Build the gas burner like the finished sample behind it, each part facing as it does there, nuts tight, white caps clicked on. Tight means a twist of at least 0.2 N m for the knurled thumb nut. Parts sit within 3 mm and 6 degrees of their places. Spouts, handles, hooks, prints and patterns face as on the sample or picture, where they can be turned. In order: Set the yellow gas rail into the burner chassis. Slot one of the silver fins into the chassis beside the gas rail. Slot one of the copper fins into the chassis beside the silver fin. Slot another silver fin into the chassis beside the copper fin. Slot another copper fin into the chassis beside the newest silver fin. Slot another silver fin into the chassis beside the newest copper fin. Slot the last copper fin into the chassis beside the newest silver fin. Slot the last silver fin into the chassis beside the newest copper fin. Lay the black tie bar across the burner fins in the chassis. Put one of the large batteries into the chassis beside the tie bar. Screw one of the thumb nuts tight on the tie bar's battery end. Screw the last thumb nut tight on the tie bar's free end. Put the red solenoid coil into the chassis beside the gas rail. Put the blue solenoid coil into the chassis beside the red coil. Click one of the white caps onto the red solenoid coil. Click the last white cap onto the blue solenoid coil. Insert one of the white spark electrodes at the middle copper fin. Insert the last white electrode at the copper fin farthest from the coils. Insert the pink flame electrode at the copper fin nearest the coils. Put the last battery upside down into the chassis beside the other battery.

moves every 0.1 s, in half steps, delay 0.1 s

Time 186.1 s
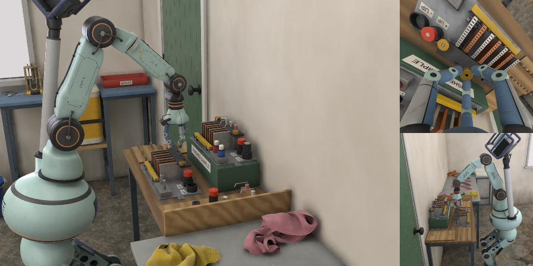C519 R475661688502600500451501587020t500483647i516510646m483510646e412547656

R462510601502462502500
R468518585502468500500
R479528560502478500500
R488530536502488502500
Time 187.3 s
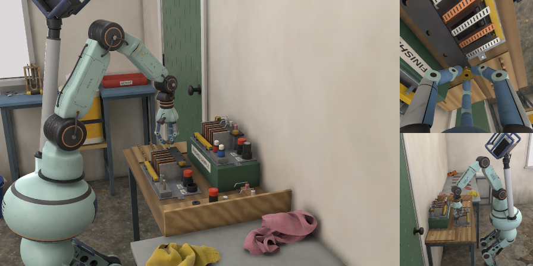C519 R464669715501600501425500566020t500483647i516510646m483510646e416551668

R502502502
R502506502
R500510502
R500510502
R500512500
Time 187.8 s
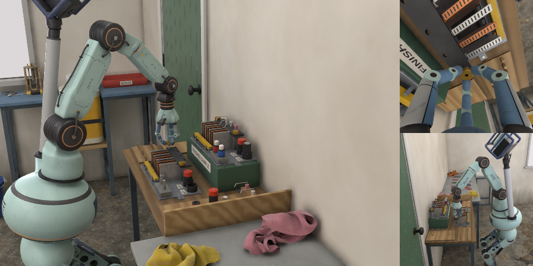C519 R465670715501600501425500566020t500483647i516510646m483510646e417552668

R500512500
R500512500t500506497i493494496m507494496
R500508500
R500504500
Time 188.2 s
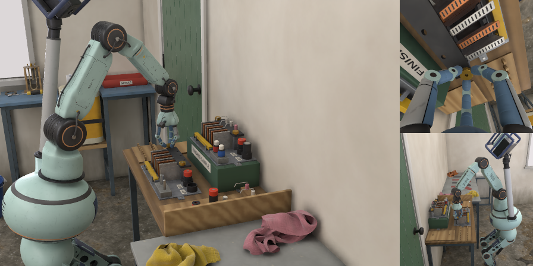C519 R465673715501600500425500566020t500483647i516509646m483510646e418553669

hold
hold
R502502500500528502500
R502502500500558502500
R500500500500584500500
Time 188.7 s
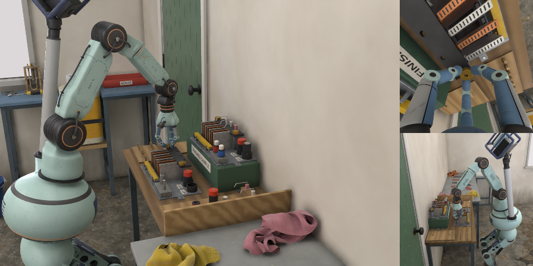C519 R465673715501600501431500572020t500483646i516509646m484510646e418553670

R500500500500604500500
R500502500500612500500
R502500500500616500500i492496496m505494497
R502500500500612500500
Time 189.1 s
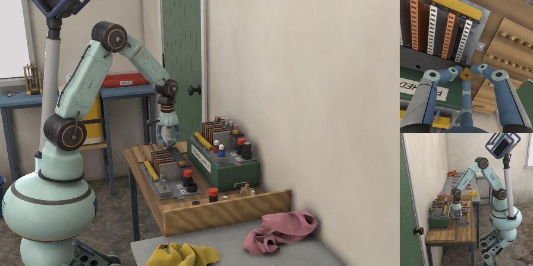C519 R465673715501600500497500600020t500483646i516508646m484510646e418553670

R502500500500614500500
R500500500500614500500
R502500500500616500500
R502500500500614500500
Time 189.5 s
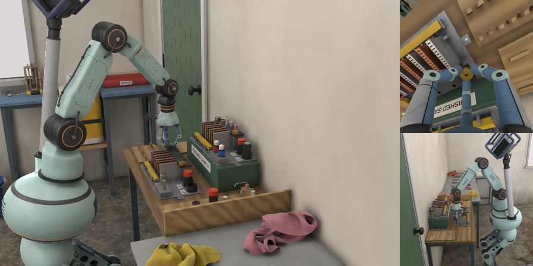C519 R465673715500600500574500567020t500482646i516508646m484510646e418553670

R502500500502612500500
R502498500502616500500
R500498500500614500500
R500498500500616500500
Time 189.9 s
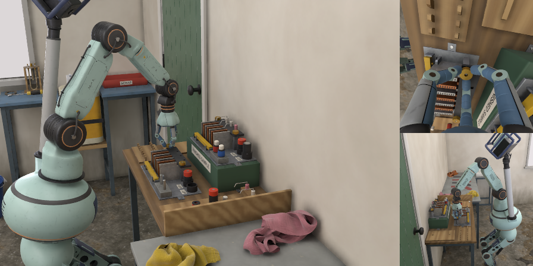C519 R465673715500600501599500487021t500482647i516508646m484509646e418553670

R502498500500616500500
R502498500500616500500
R500498500500614500500i493497497m505494497
R500498500500616500500
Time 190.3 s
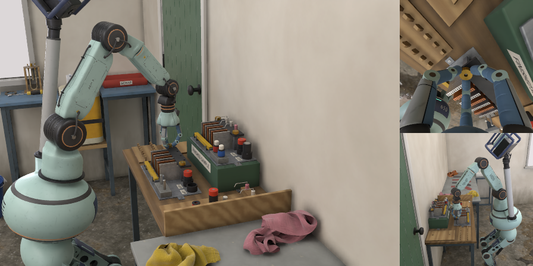C519 R465673715500600501554501416021t500482647i516508646m483509646e418553670

R500498500500616500500
R500498500500616500500
R500498500500608500500
R500498502500568500500
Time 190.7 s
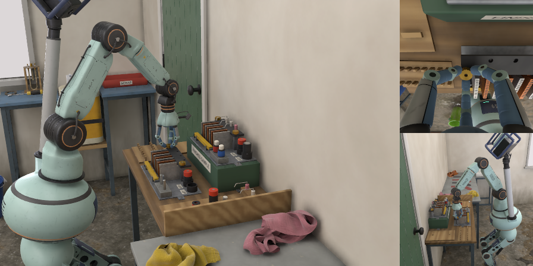C519 R465673715500600501470501405021t500482647i515509646m483509646e418553670

hold
hold
hold
R500498500500496500500t500503499i496498499m503497499
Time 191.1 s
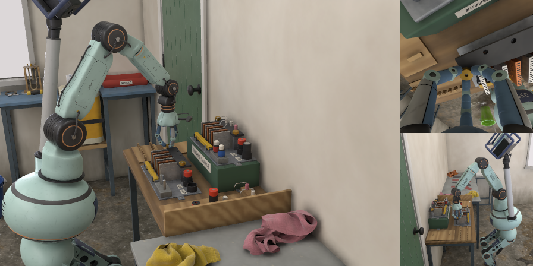C519 R465673715500600501443501418021t500482646i516509646m483509646e418553670

R500498500500490500500t500499500i500499500m500499500
R500498500500472500500t500498500i502501500m498501500
R500498502500450500500t500497500i503501500m497502500
R500500502500420500500
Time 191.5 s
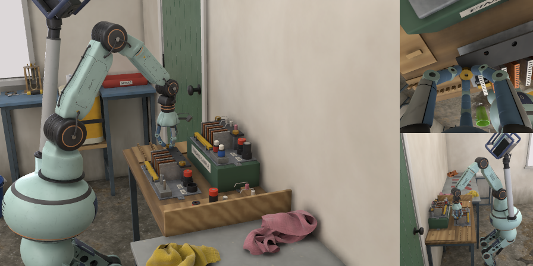C519 R465673715500600501452501412024t500481647i517510647m481510647e418553669

R500502500500398500500m499500500
R500500498500388500500t500498500i501501500m501500500
R500500498500386500500m501500500
R500500500500384500500
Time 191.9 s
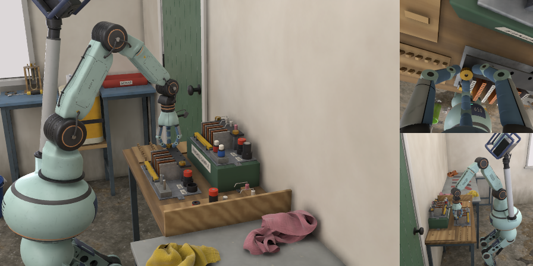C519 R465673716500600501521501402028t500478647i519511647m480511647e418553670

R500500500500384500500i501500500
R500500500500388500500
R500500500500388500500m500501500
R500500500500386500500
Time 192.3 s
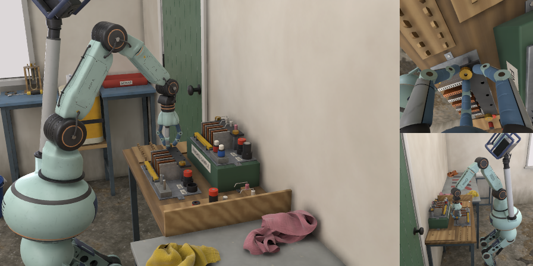C519 R465673715500600500589500453029t500477647i520511647m480511647e418553670

R502500500500386500500
R502500500500386502500
R500500500500384502500
R500500500500386500500
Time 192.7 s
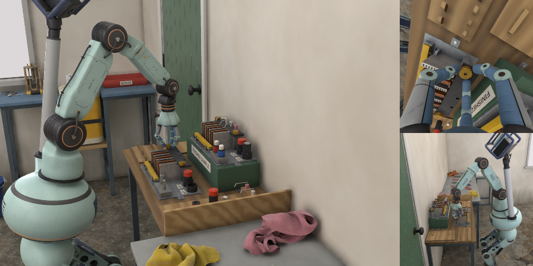C519 R465673715500600500593500538029t500477647i520511647m480512647e418553670

R500500500502386500500
R498500500502386500500
R500500500500386500500
R500500500500386498500
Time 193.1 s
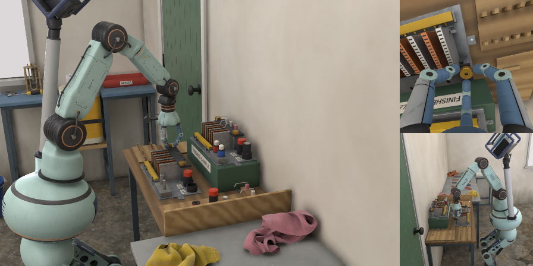C519 R465673715500600501531499595029t500477647i520511647m480512647e418553669

R500500500500386500500
R500500500500386500500
R500500500500384500500
R500500500500388500500
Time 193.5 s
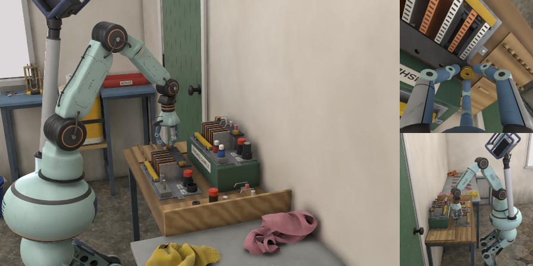C519 R465673715500600501447499585029t500477647i520511647m480512647e418553670

R500500500502386500500
R500500500502386500500
R500500500500386498500
R500500500500386498500
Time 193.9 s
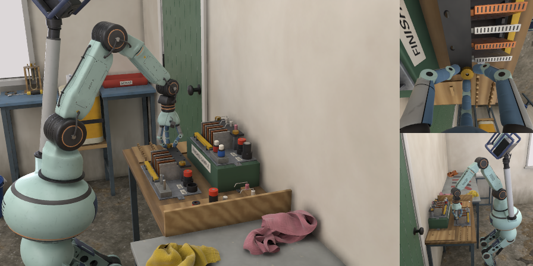C519 R465673715500600501401500515029t500477647i520511647m480512647e418553670

R500500500500392500500
R500500500500432500500
R500500500500478500500
hold
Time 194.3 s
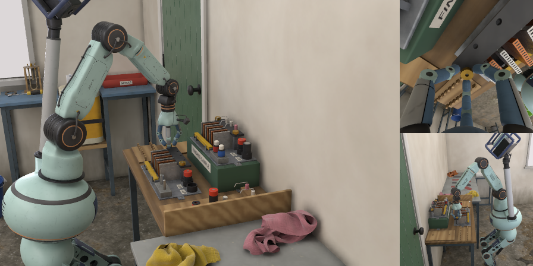C519 R465673715500600500416500446029t500477647i520511647m480512647e418553670

hold
R500500500500502500500t500506500i495498500m504497500
R498500500500506500500
R498500498500510500500t500506500i495497500m504497500
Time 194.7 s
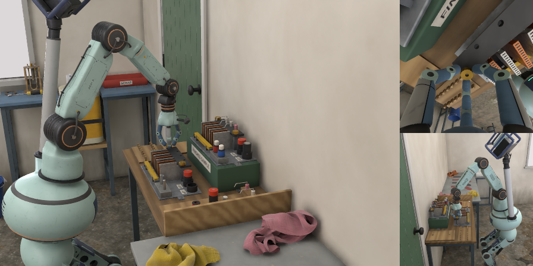C519 R465673715500600500416500445025t500480647i518510647m482511647e418553670

R498500498500516500500t500501500i499499500m501499500
R498502498500530500500t500505497i494497497m506497497
R498502500500546500500t500510495i489495494m511494494
R500500500500570500500t500513494i485494493m513492493
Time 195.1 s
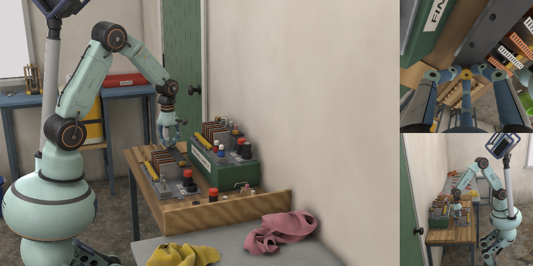C519 R465673715500600501408500461021t500482647i516508647m484510646e418553669

R500500500500594500500i486495493
R498500500500604500500t500511495
R498500500500606500500m512491493
R498500500500606500500
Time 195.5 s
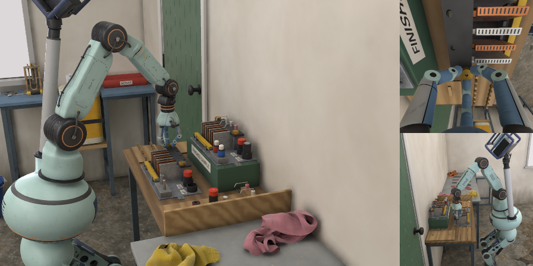C519 R465673715500600501405500530019t500483646i516508646m485509646e418553670

R500500502500606502500
R500500502500606502500
R500500502500606500500
R500500502500606500500
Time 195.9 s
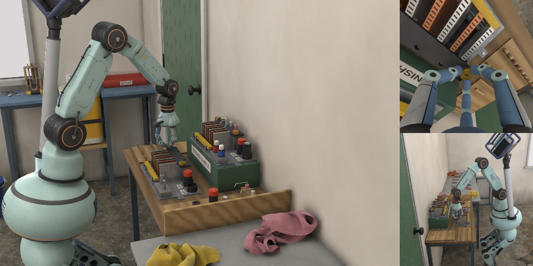C519 R465673715500600501457499590019t500483646i516508646m484509646e418553670

R500500502500604500500
R500500500500608500500i486496494
R500500500500606500500
R502500500500606500500
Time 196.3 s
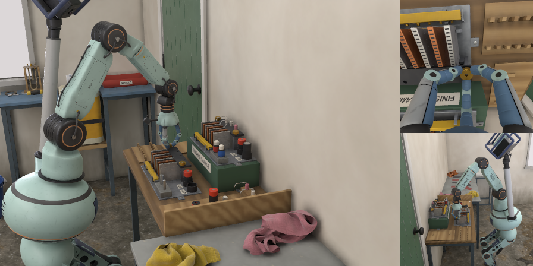C519 R465673715500600501535499594019t500483646i516508646m484509646e418553670

R502500502500604502500
R502500500500604502500
R502500500500606500500
R500500500500604500500
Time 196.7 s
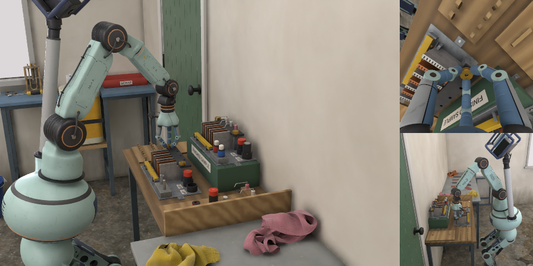C519 R465673715500600501591500540019t500483646i516508646m484509646e418553670

R500500500500606500500
R502500500498608500500
R502500500498608500500
R500500498500604500500
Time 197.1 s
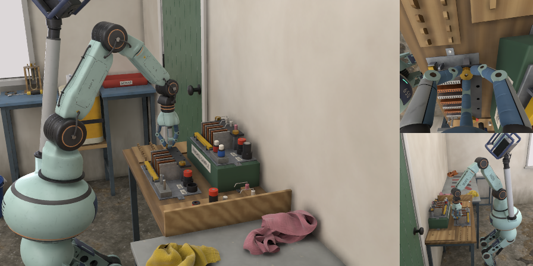C519 R465673716500600500592500462019t500483646i515508646m484509646e418553670

R500500498500606500500
R500500498500604500500i486496493m511491494
R500500498500606500500
R500500498500604500500
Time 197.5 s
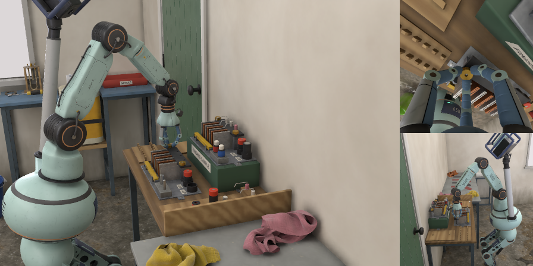C519 R465673716500600501537501407019t500483646i515508646m484509646e418553670

R500500498498606500500
R498500498498606500500
R498500498500598500500
R498500498500560500500
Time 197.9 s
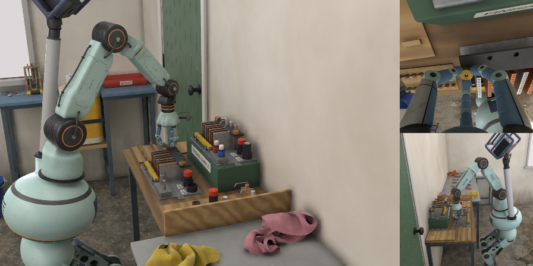C519 R465673715500600501459501409019t500483646i515508646m484509646e418553670

R498500500500522500500
hold
hold
R498500500500494500500t500509496i490497495m510493495
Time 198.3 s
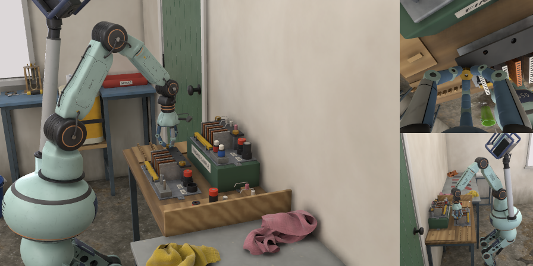C519 R465673715500600501443501418019t500483646i515509646m484509646e418553670

R498500500500488500500t500503499i496499499m503498499
R498500500500470500500t500499500i501500500m499501500
R498500500500448500500t500497500i503501500m497502500
R498498500500422500500t500496500i503502500m497502500
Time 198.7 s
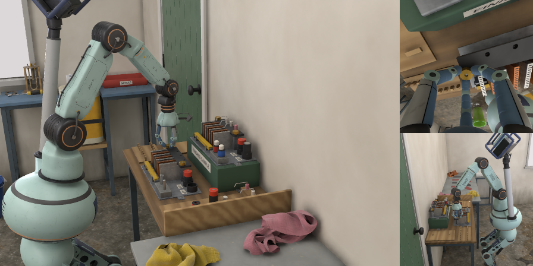C519 R465673715500600501458501409022t500481647i516509646m482509647e418553670

R498496500500398500500
R500498500500388500500m499500500
R502500500500388500500i501500500m500501500
R500500500500386500500i501500500
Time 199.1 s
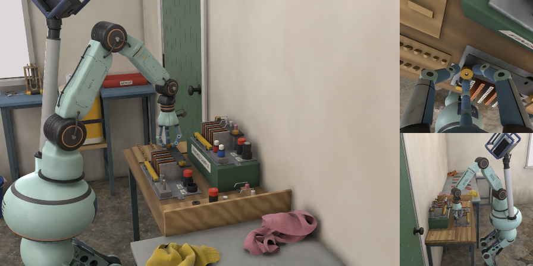C519 R465673715500600501532501405028t500478647i519511646m480511647e418553669

R500500500500388500500t500499500
R500500500500386500500
R500500500500384500500
R500500500500386500500
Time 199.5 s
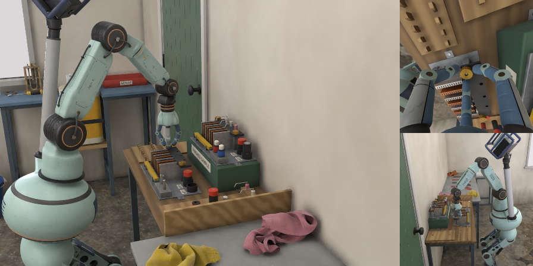C519 R465673715500600500593500464029t500477647i519511646m480511647e418553670

R500500500500386500500
R500500500500386500500
R500500500500386502500
R500500500500384502500
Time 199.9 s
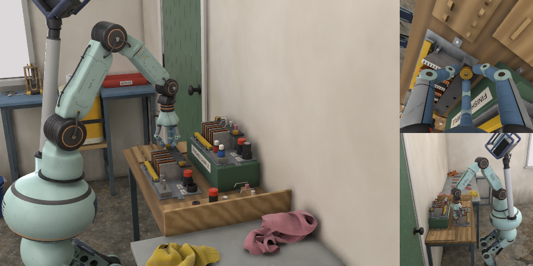C519 R465673715500600500588500548029t500477647i519511647m480511647e418553670

R500500500502386500500
R500500500502386500500
R500500500500386500500
R500500500500386498500
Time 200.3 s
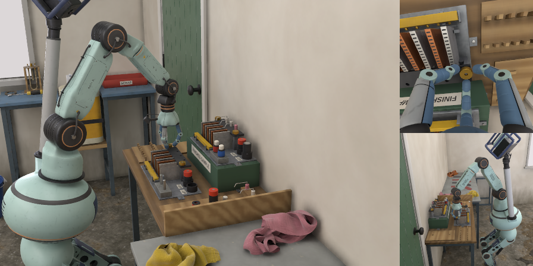C519 R465673715500600501521499598029t500477647i519511647m480511647e418553669

R500500500500384498500
R500500500500386500500
R500500500500388500500
R500500500500386500500
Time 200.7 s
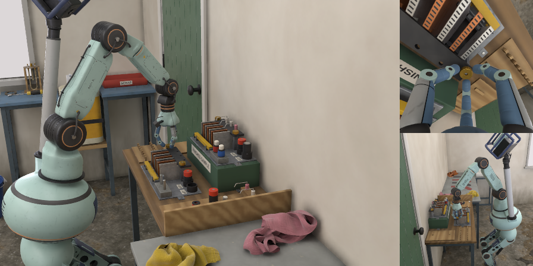C519 R465673715500600501438500578029t500477647i519511647m480511647e418553670

R500500500500386500500
R500500500500386500500
R500500500500386500500
R500502500502388500500
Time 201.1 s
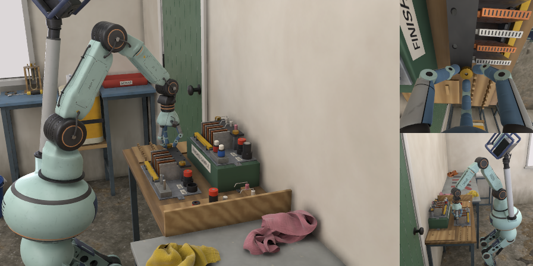C519 R465673715500600500400500504029t500477647i519511647m480511647e418553670

R500504500502392500500
R500502498500434500500
R500500500500476500500
hold
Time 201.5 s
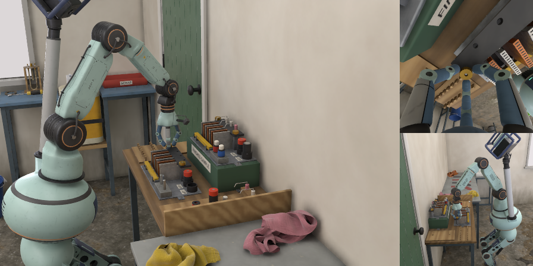C519 R465673715500600501417500445029t500477647i519511647m480511647e418553670

R500500500
Rt500506500i496498500m504497500
R500500500500502500500
R500500500500506500500t500506500i496498500m504497500
R500500500500510500500t500500499i496497500m502499500
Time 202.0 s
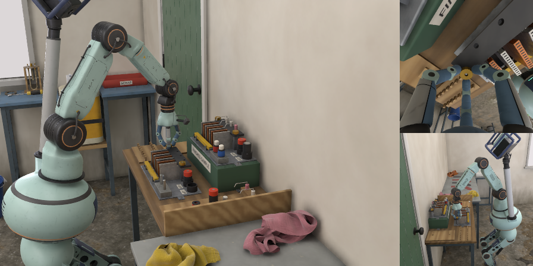C519 R465673715500600501417500445023t500481647i517510647m483510647e418553670

R500500500500516500500t500504498i496498498m504498498
R500500500500528500500t500509496i491495495m509495495
R500500500500546500500t500510496i490495495m510494495
R500500500498572500500
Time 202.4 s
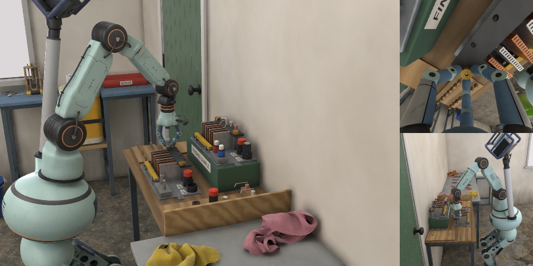C519 R465673715500600501410500457021t500482647i516509647m484509646e418553670

R500500498498594500500
R500500498500604500500i490495494m509494495
R500500498500606500500t500510496i488494494m511493495
R500500500500606500500t500511495i487493493m512492493
